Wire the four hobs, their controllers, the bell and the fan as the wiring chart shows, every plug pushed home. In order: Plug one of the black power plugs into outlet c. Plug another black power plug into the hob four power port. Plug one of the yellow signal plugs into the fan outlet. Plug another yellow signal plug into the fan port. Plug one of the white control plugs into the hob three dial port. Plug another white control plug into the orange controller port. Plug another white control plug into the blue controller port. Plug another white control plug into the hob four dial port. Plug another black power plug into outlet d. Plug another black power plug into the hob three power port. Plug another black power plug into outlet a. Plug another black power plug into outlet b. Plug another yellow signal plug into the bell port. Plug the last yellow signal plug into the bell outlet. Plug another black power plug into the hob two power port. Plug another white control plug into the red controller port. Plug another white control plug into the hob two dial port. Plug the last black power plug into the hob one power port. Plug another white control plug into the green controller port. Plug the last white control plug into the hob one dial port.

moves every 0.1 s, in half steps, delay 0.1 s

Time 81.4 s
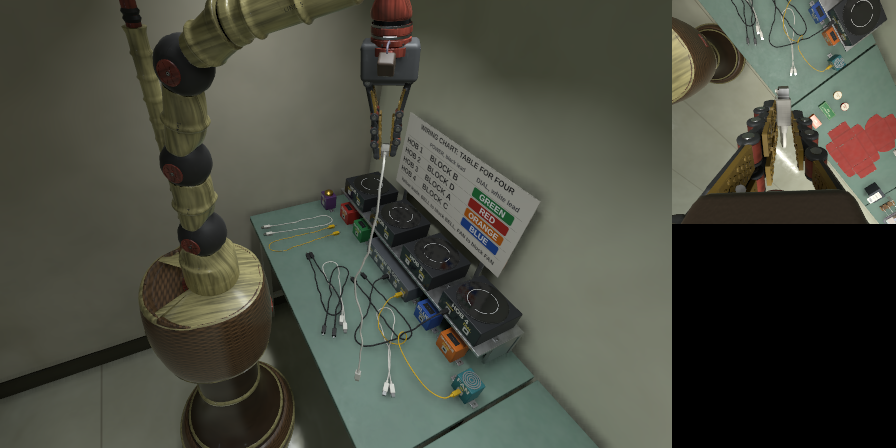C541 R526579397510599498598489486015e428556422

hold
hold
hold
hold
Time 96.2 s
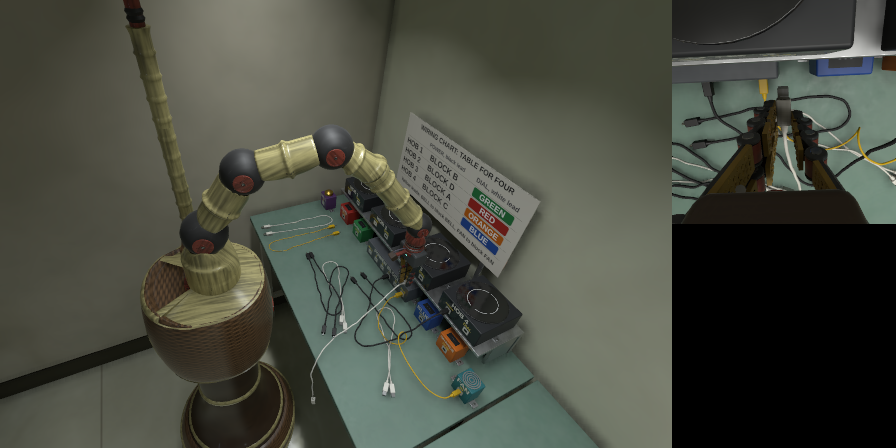C541 R581748461506600503544500410015e500607442

R517496507
hold
hold
hold
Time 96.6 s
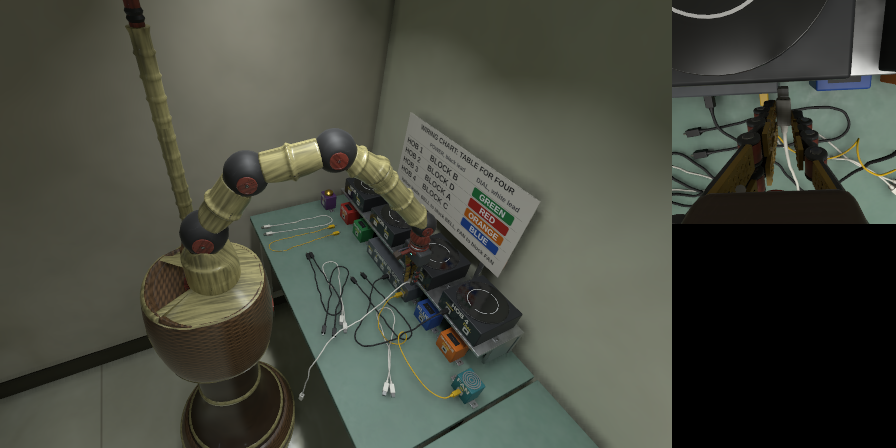C541 R583748462507600504544500410015e501608443

R500498498
hold
hold
hold
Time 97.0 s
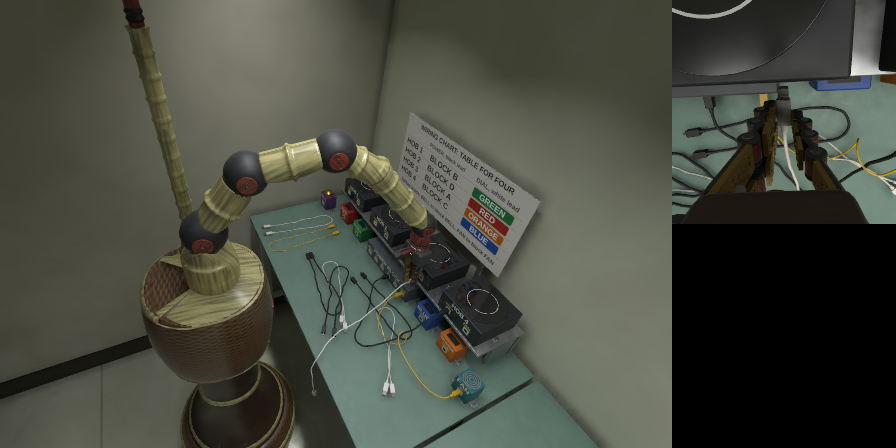C541 R583748462506600504544500410015e501609443

hold
hold
hold
hold
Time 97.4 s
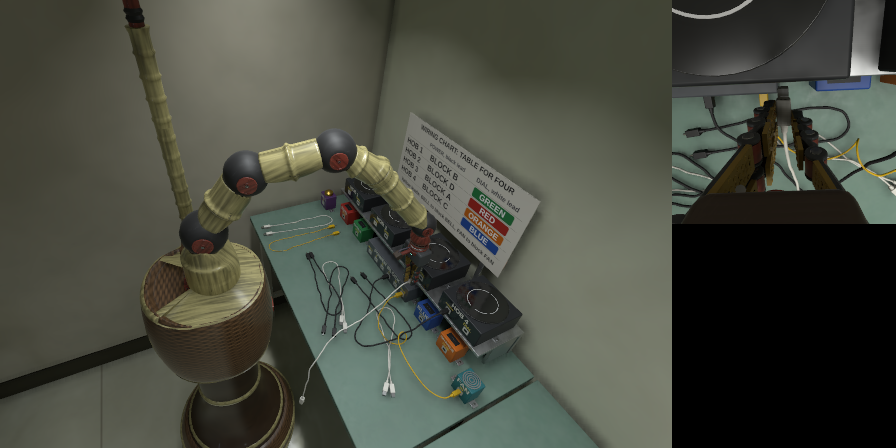C541 R583748462507600504544500410015e501609443

hold
hold
hold
hold
